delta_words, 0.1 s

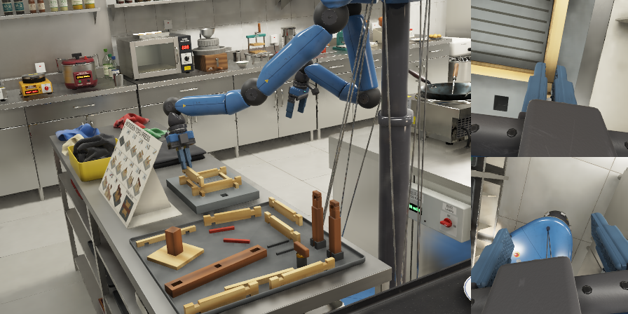R 231 558 2311, -21 97 15, 60 0 80, 94. L -226 614 1825, 16 93 -34, -90 0 -43, 11. Base. Camera 719, -2 31 95, 100 7 0

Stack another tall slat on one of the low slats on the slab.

R right 0 L down 1 tipaway 0 close 11 B500500500
